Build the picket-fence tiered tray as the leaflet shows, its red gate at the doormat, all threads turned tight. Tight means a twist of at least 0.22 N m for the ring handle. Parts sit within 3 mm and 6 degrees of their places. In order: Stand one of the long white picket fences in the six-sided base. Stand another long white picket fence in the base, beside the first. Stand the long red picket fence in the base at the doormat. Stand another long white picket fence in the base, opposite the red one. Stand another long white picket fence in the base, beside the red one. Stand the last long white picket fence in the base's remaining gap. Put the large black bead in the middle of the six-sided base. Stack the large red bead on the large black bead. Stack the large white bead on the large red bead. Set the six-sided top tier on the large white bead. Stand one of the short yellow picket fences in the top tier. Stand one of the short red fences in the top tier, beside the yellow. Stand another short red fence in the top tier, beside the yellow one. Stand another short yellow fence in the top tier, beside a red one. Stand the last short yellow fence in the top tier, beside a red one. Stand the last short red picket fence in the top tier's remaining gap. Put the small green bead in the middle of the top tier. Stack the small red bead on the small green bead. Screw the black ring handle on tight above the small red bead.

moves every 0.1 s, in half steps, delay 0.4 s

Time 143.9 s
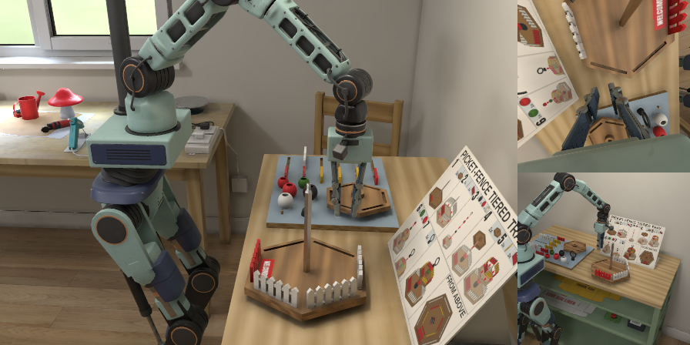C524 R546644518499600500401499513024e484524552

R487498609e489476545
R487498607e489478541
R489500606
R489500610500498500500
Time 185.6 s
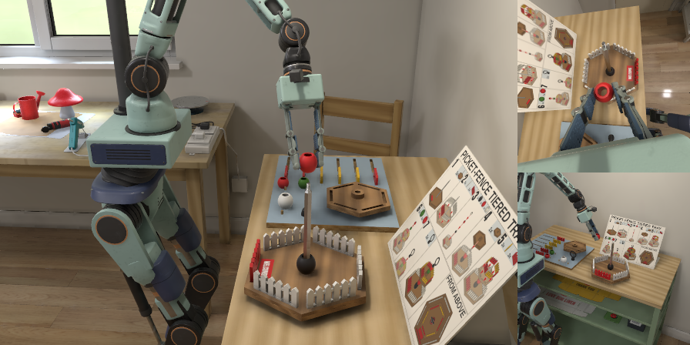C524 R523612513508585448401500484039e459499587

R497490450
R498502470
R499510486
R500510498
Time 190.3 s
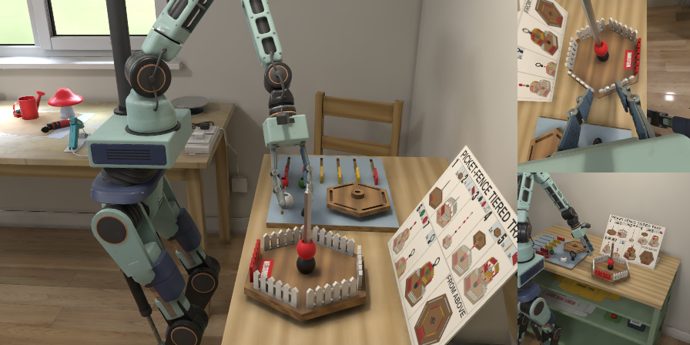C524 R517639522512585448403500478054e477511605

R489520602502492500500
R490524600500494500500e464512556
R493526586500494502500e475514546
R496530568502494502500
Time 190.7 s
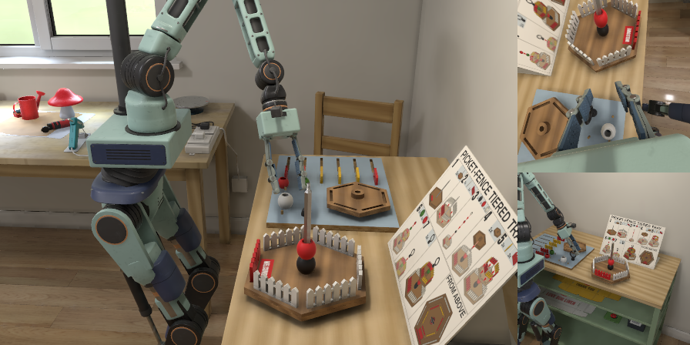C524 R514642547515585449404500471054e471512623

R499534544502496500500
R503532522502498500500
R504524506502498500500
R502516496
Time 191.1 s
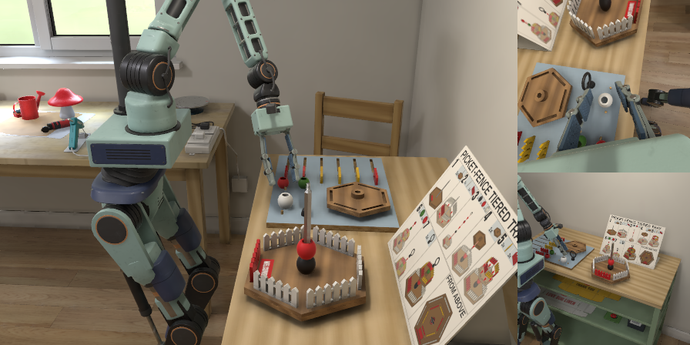C524 R512647568518584449406500467054e463516636

R500510494
R502504496
hold
R500500500
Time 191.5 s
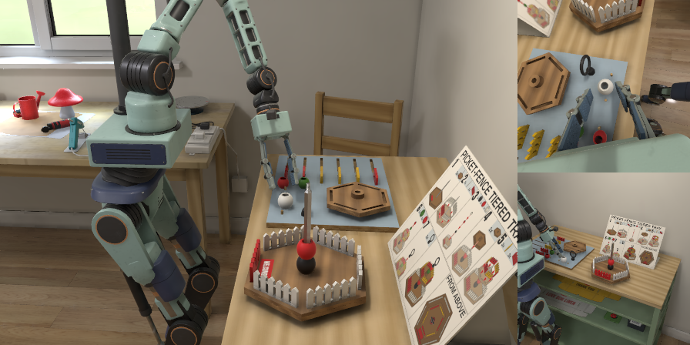C524 R513654574519585450407500465054e464521642

hold
hold
R498514496
R499526492
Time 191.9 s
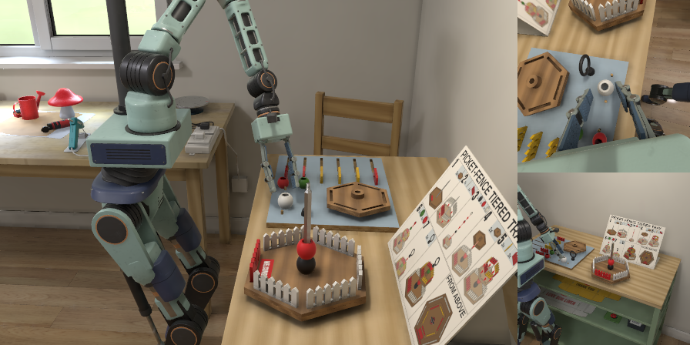C524 R513655573519585451407500464054e466522641

R503534488
R505536484
R505528486
R505516492
R500508496
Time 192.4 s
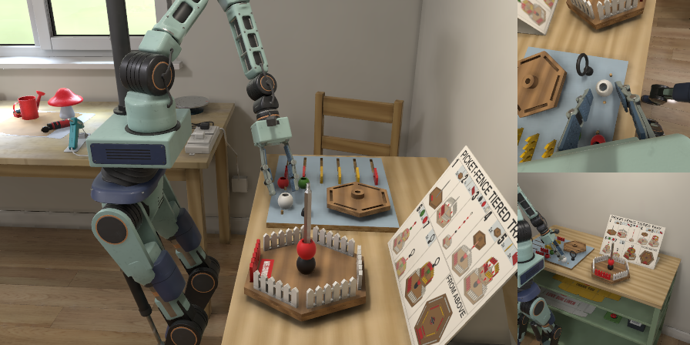C524 R513658572519585451407500464054e468524642

hold
hold
hold
R502500500498500500476
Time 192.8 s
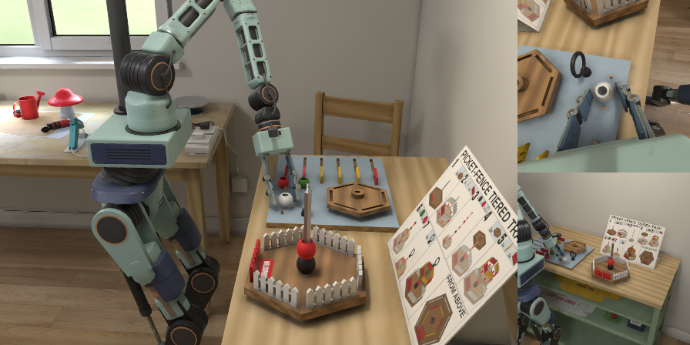C524 R513664570519585451407500464054e474530643

hold
R500500500
hold
hold
hold
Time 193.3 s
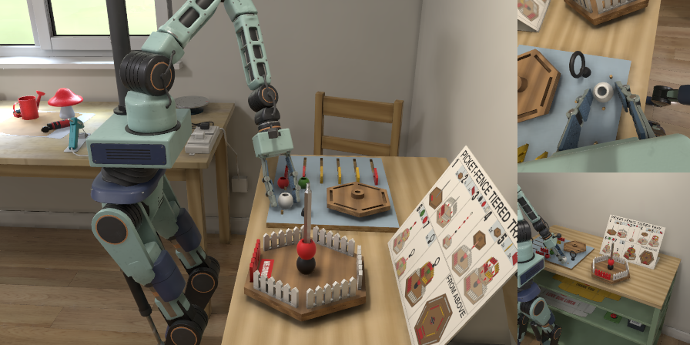C524 R514664569519585450407500464051e475531644

hold
hold
R500478500
R500454500
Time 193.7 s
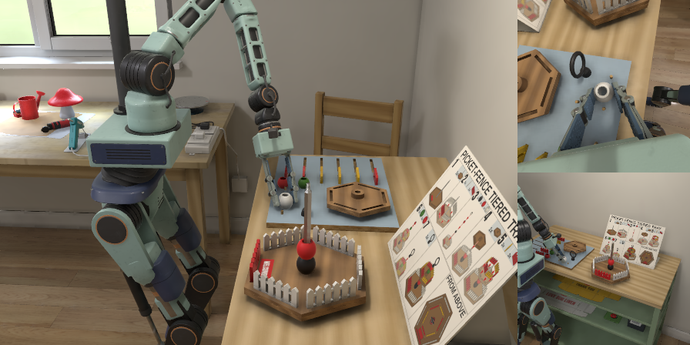C524 R514664569519585450407500464039e475531644

R500426498
R502404494
R501396482500500500500
R502396466
R505406448e443436426
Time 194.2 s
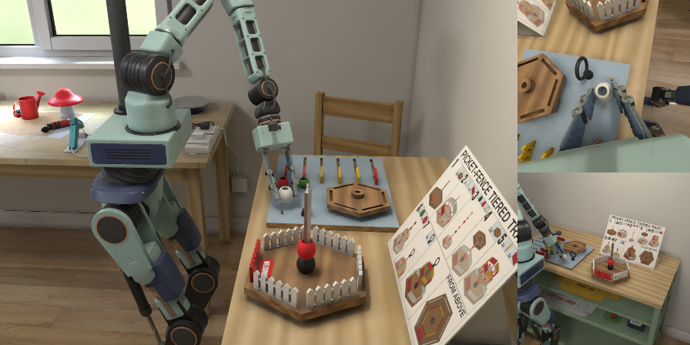C524 R514658569519585450407500464039e471526642

R506414434
R509426418
R510438408498500500500
R510452400
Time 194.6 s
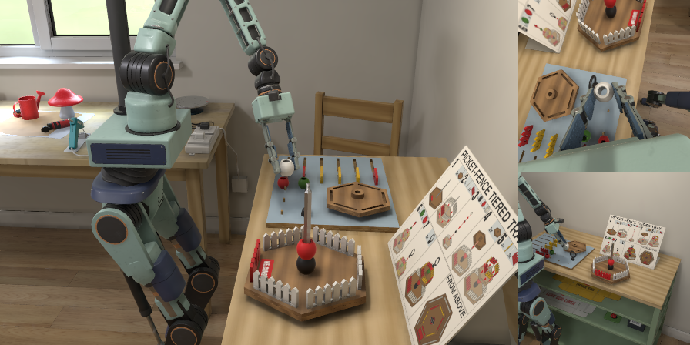C524 R514636564519585451407501464039e457508630

R511460394
R511464394
R513464397
R511464394
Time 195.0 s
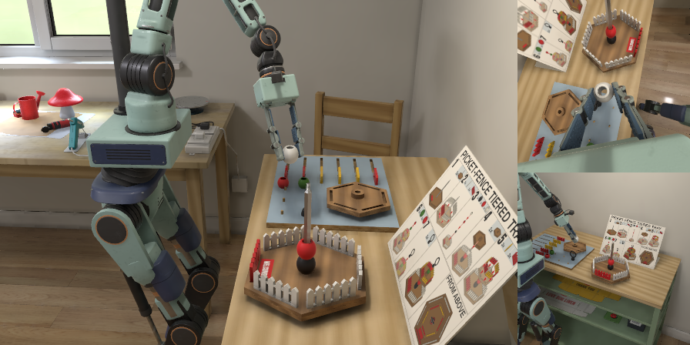C524 R516621547519585451407500464039e449499612

R511466396
R511466396
R511468398
R508472404
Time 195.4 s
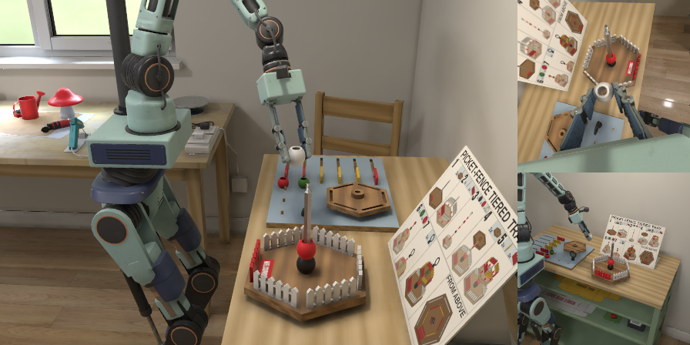C524 R518613524519585451407500464039e450496599

R507478414
R506490434
R505498450
R502506472
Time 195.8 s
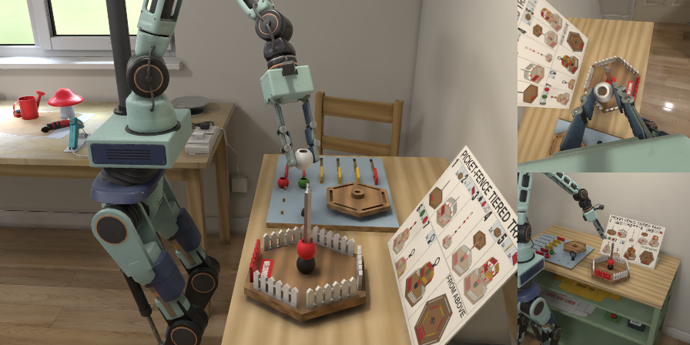C524 R520606502519585451407500464039e454497589

R501512488
R500510498
R500506500
hold
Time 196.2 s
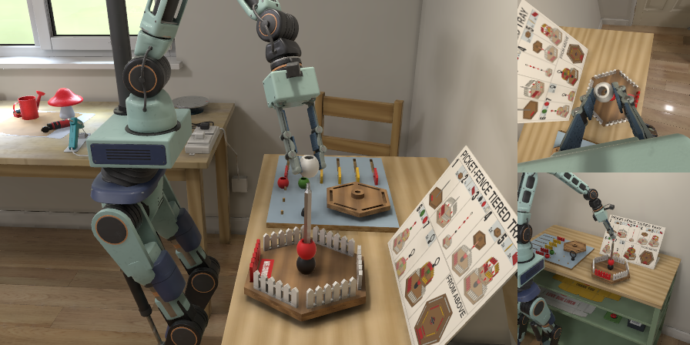C524 R521604488519585451407500464039e459499581

hold
hold
R500506500
R500516500
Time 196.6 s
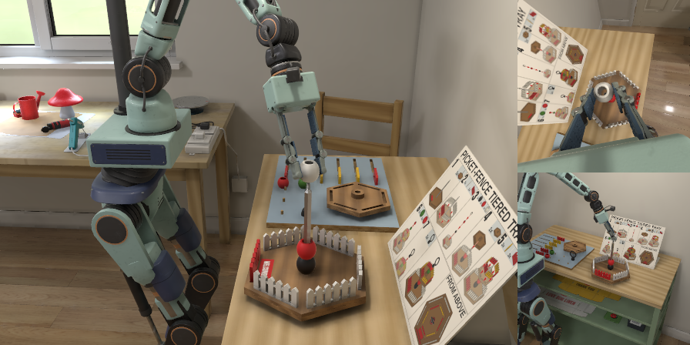C524 R521606488519585451407500464039e461500580

R500526500
R500530500
R498534502
R500536502
R500548500
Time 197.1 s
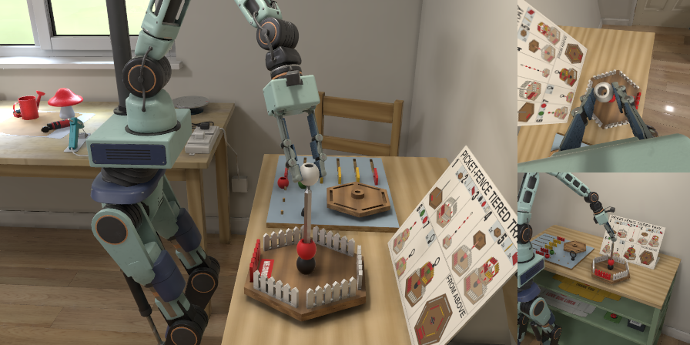C524 R521608488519585451407500464039e462500580

R498566498
R498576500
R498582500
R498574500
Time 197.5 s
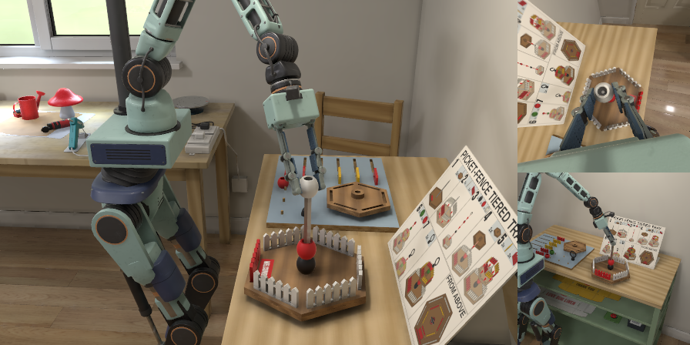C524 R521616488519585451407500464039e466502579

R498560500
R498542500
R500528500
R500516500
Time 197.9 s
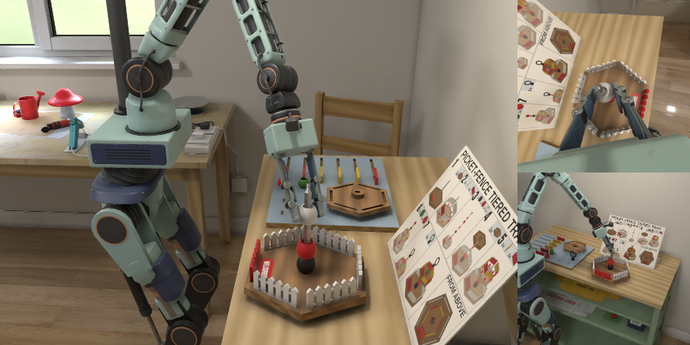C524 R521633488519585451407500464039e475508574

R500508500
R500504500498500500514
R502500500
hold
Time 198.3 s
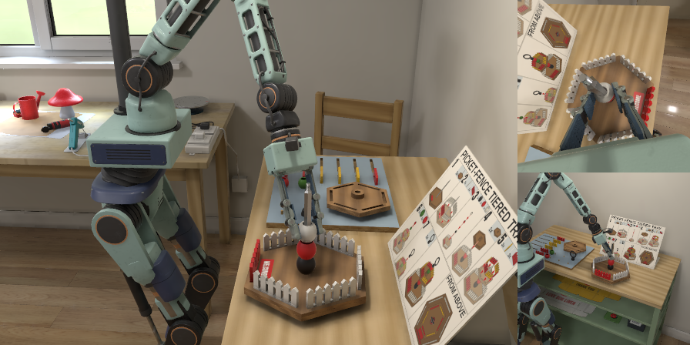C524 R521641488519585451407500464038e480513571

hold
R500500500
hold
hold
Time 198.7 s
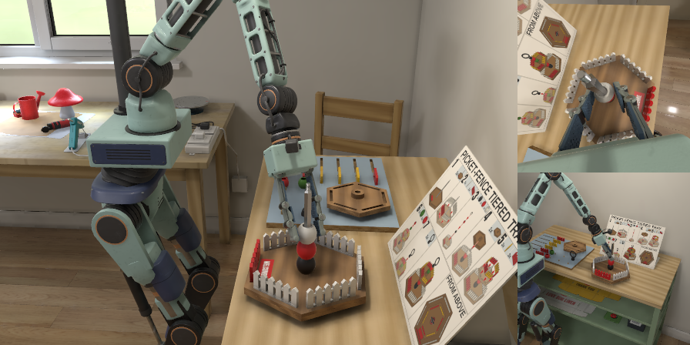C524 R521642488519585450407500464045e482514571

hold
R495482510
R494464526502500500500
R503456550506502500500
R517460573510504503497
R534476588514504505500
R546494593518506505500
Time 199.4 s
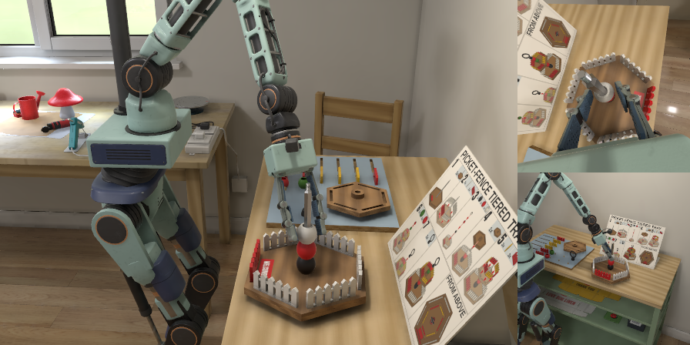C524 R521641488519585450407500464053e481513572

R554506592520508507500
R556512594520506507500
R558514596520506505500
R556514592520506505500
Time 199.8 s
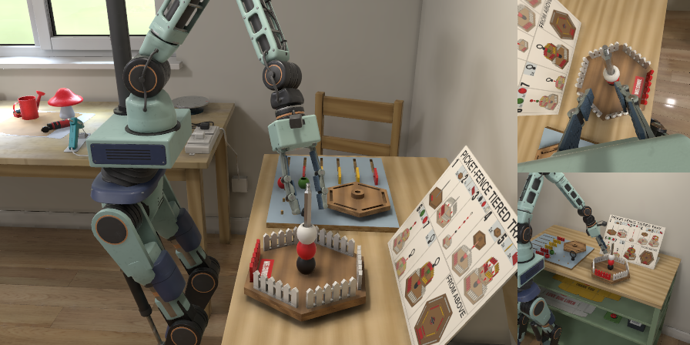C524 R524632503517588456406501466050e476508583

R558514590520506505500
R558514592522506505500
R556514592522506503500
R556514592520506503500
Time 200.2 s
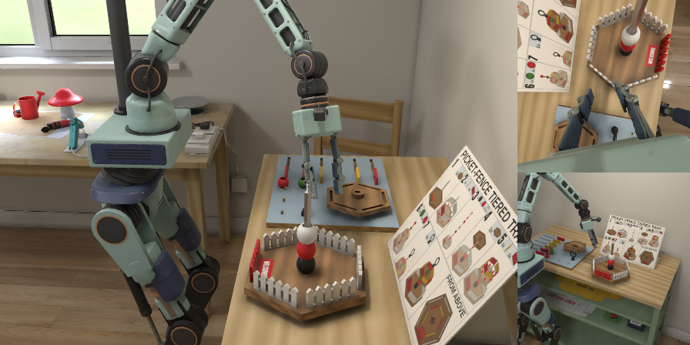C524 R535634521511593466404501470050e479510590

R556518590520506505500
R555522588520506505500
R547528575518506503500
R540530563516506503500
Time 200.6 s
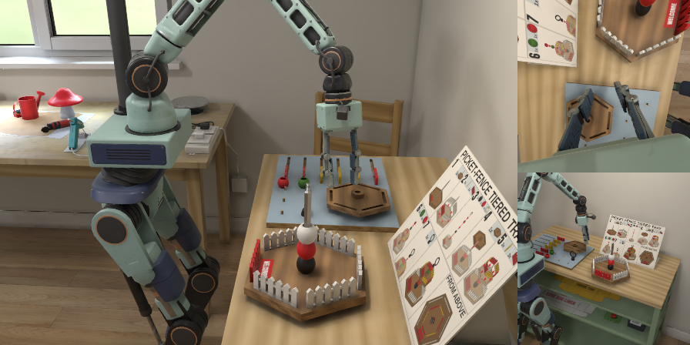C524 R549637543506598482403501476050e485515592

R529534546
R516532527506502500500
R507524512
R502518502
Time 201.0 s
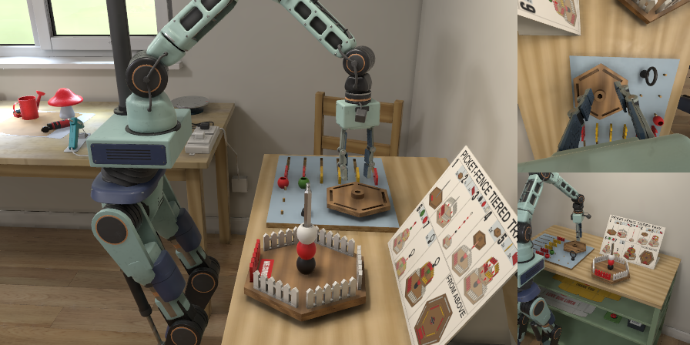C524 R560642561501600495402500481050e492522594

R500512500
R500506500
hold
hold
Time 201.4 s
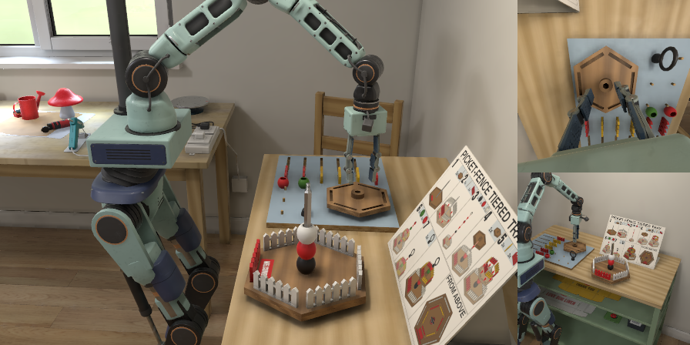C524 R564648568499600500401499483050e497528594

R496512502
R492524503
R492534503
R494536502
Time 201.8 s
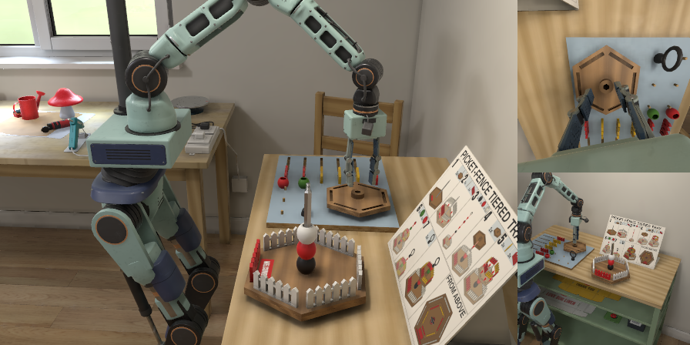C524 R565650568500600500401500483050e498529594

R498530500
R500518500
R500510500
hold
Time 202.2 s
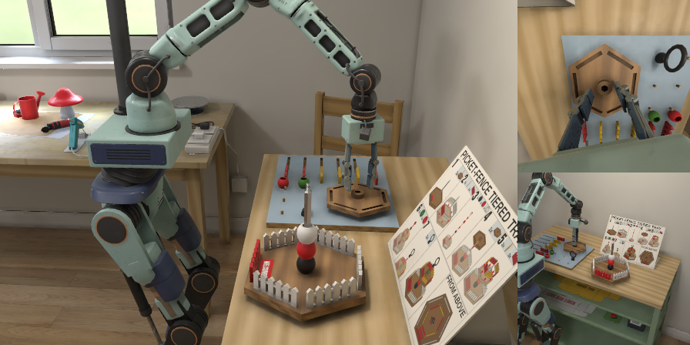C524 R564653569500600500401500483050e499530594

hold
R500500500500500500474
hold
hold
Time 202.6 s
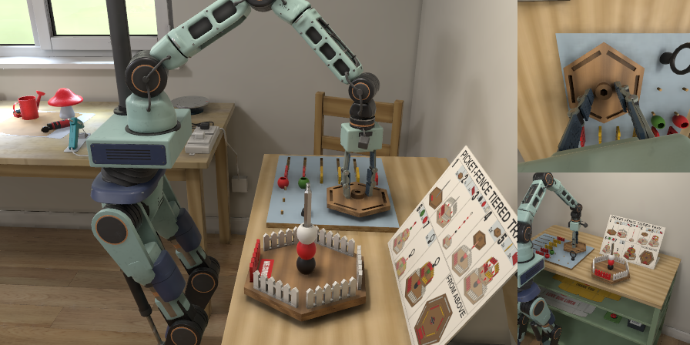C524 R563659569500600500401500483050e500533594

hold
hold
hold
hold
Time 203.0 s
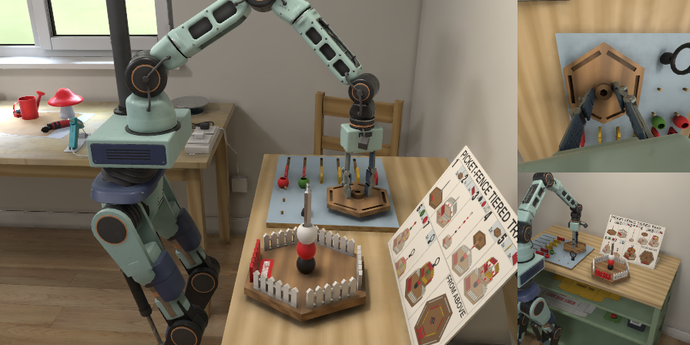C524 R563659569500600500401500483044e500533594

hold
R500478500
R500454500
R498422498
R496402494
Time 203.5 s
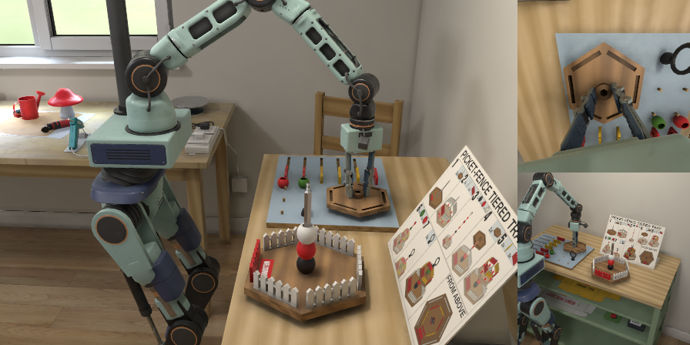C524 R563659569500600500401500483034e500533594

R491392483
R486396471
R479406455
R472414440
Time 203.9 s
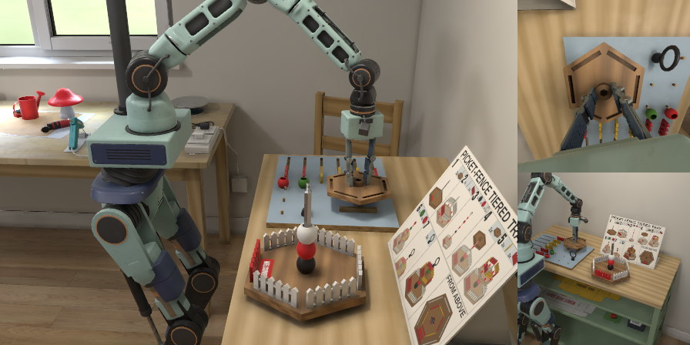C524 R563650569500600500401500483034e497528594

R465428426
R459442417
R457456413500502500500
R454464407
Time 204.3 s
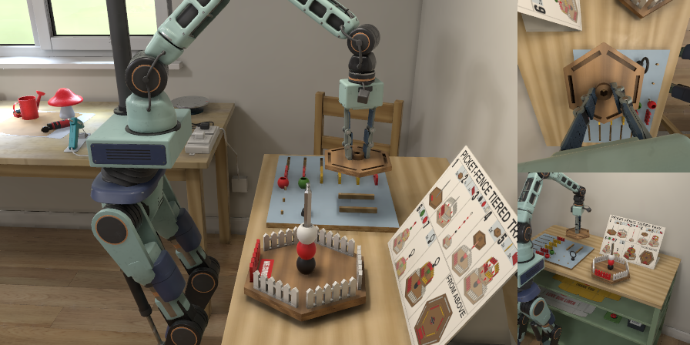C524 R559626561500600500401500483034e488517592

R452468405500502500500
R454468407
R454466407
R456466407
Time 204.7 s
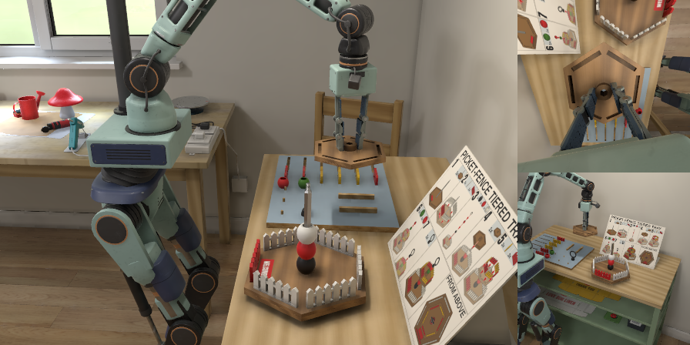C524 R550614543500600500401500484034e480511585

R454468405498502500500
R454468407
R454470407500502500500
R456474409
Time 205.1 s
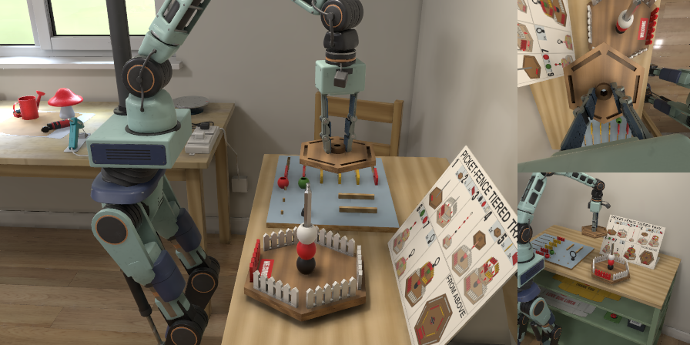C524 R540607523500600501401500485034e476509577

R457484413
R463494423
R474506444498502500500
R482518465
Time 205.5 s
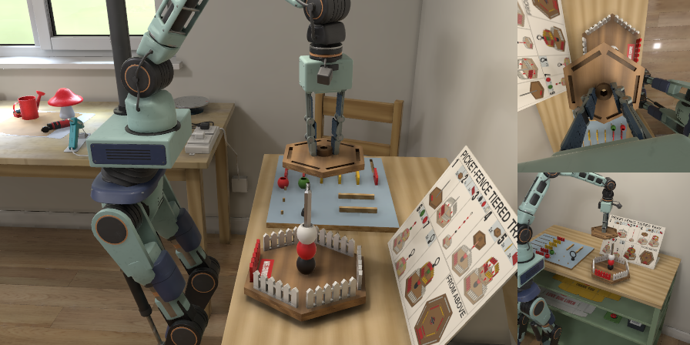C524 R530600502500600501401501486034e474509568

R491520483
R496518494
R500512500
hold
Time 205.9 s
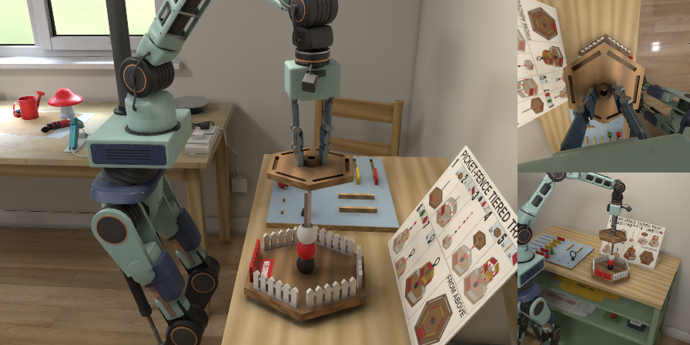C524 R522600488500600501401501487034e474512559

hold
R500500500
hold
hold
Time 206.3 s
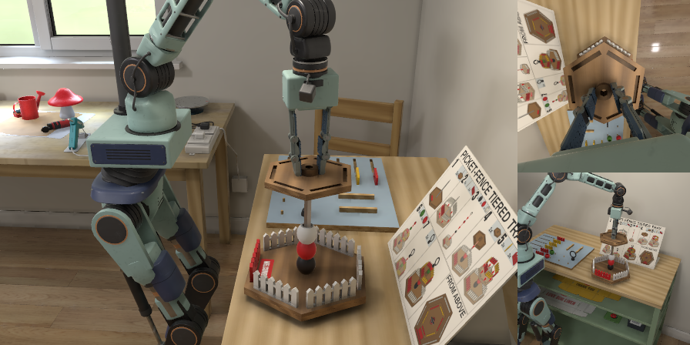C524 R522604486500600500401500487034e475513558

R500500500
R498510500
R498520502
R498528502
R500530502
R500534500
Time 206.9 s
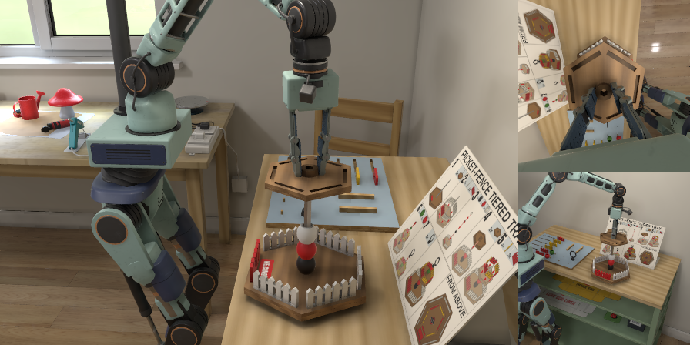C524 R522604486500600500401500487034e475513558

R500538500
R500554500
R498564500
R498560500
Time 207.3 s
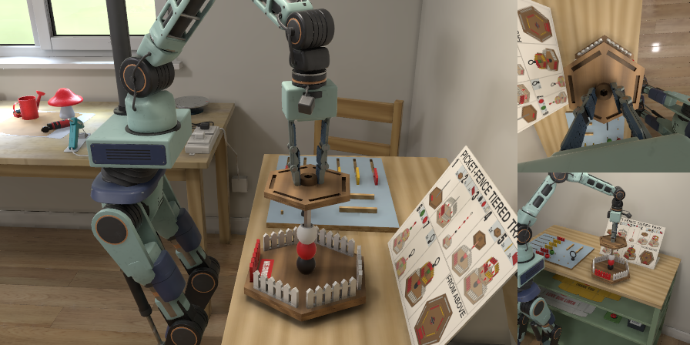C524 R521610487500600500401500487034e476514557

R498548500
R498532500500500502500
R500520500
R500510500
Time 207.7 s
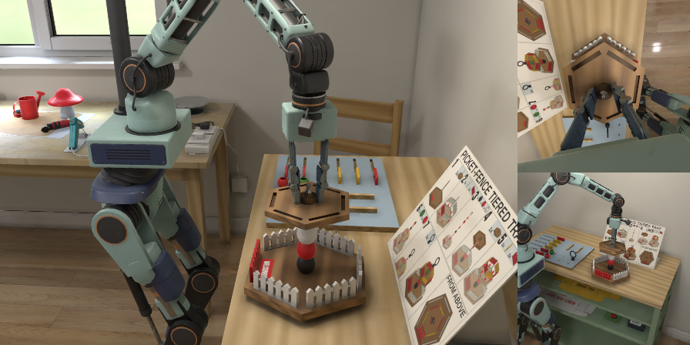C524 R521621487500600501401500487034e479517555

R500506500500500500516
hold
hold
hold
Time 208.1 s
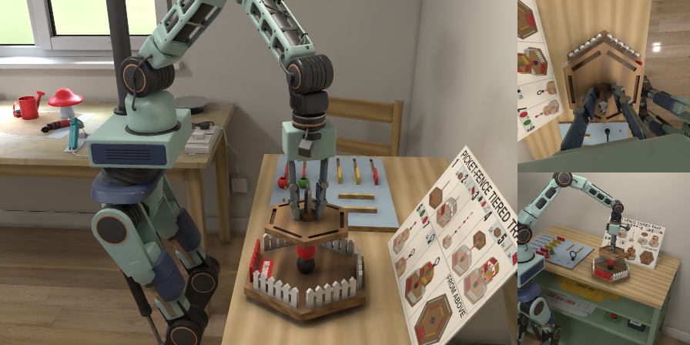C524 R521630486500600501401500487034e481520554

hold
hold
R500478500
R497458510500502500474
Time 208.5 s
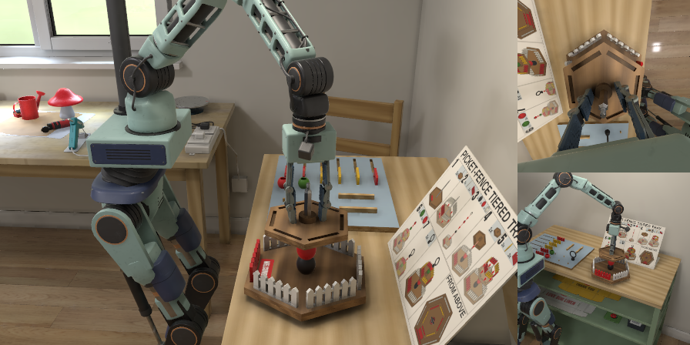C524 R521630486500600501401500487050e481521553

R491466548
R484486587500504500500
R481502607500506500500
R481510611500506500500
R491514610500506502500
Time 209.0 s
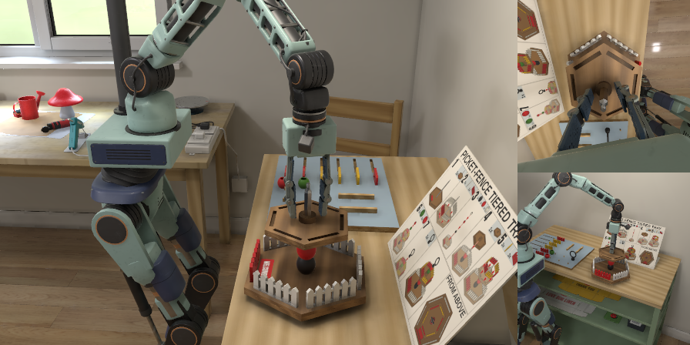C524 R521626487500600501401500488050e480519555

R501514610500506502500
R511516613502504500500
R517516611502504500500
R523516610502506500500
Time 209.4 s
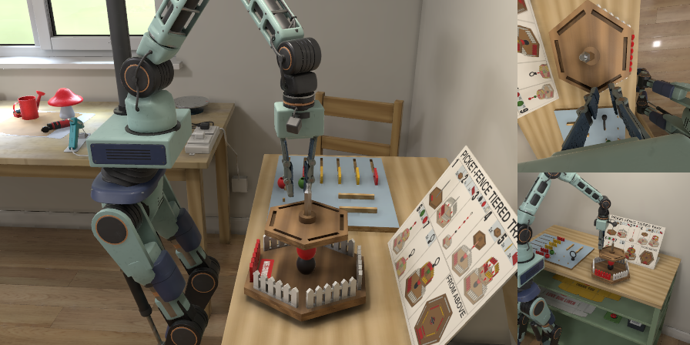C524 R517625508500600500400500491024e473509568

R527516608502506500500
R529516606502506502500
R533516606500506500500
R533516604500506500500
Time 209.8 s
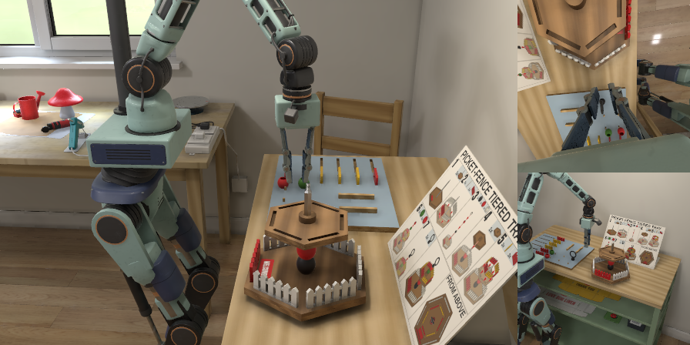C524 R519629532500600500400500495024e469504579

R533516606502506500500
R533516604502504500500
R533516606502504500500
R533516608500506500500
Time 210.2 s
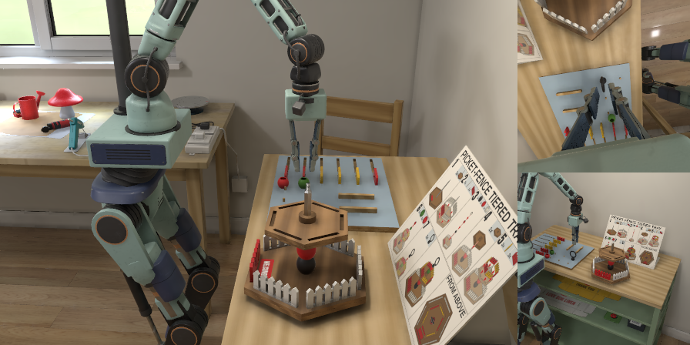C524 R526632555500600499400500499024e469504589

R533516606500506498500
R532524602502506498500
R532530600
R529540586500504500500
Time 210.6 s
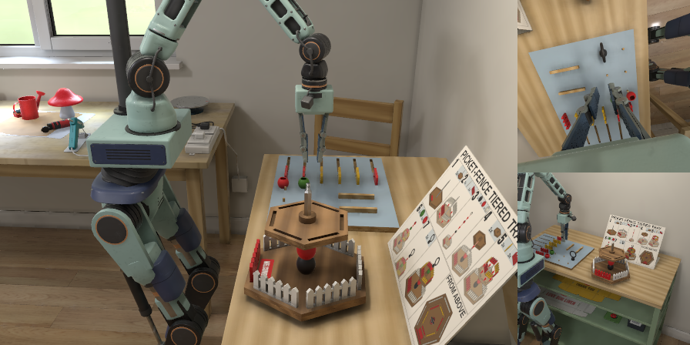C524 R533636578499600500400499503024e472506599

R522548570500504500500
R513550545
R507544522
R503532510
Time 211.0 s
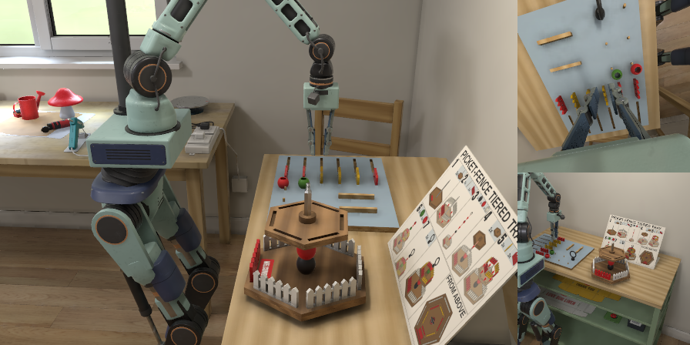C524 R540641601500600499400500507024e476511610

R502520502
R500512498
R500506498
hold
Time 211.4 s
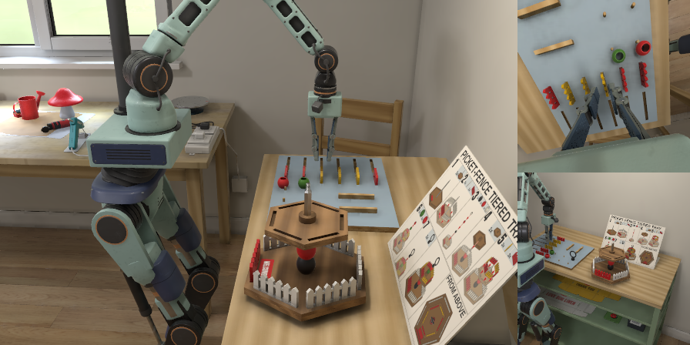C524 R544651612499600499400500509024e482518616

hold
R498514502502502500500
R498530504
R498542504
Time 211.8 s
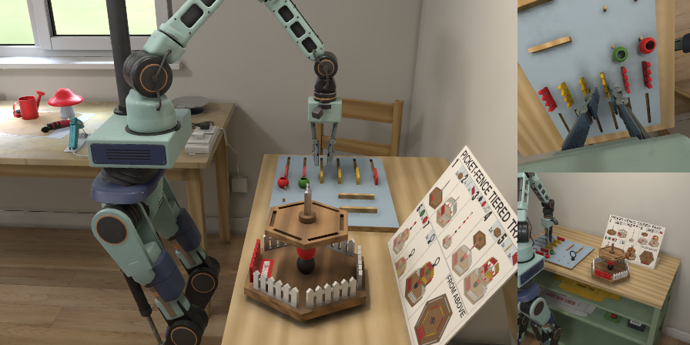C524 R544654612500600499400500509024e484520617

R498542502500500498500
R498532500
R498522500
R502510500
